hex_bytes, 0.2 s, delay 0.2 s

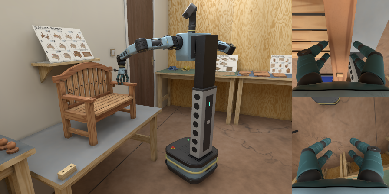R 662 153 2110, 0 100 0, -63 0 78, 44, tips 19 -30 131, 19 30 131, -19 30 131, -19 -30 131. L -215 323 1636, 0 100 0, 47 0 88, 60, tips 18 38 131, 19 -38 131, -19 -38 131, -19 37 131. Base. Camera 648, -1 27 96, 100 3 0

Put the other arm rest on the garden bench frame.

8008008008008008009AF8008008008008008008008008008008008008037F979580080080061D800800800800800800800800800800800800800800800
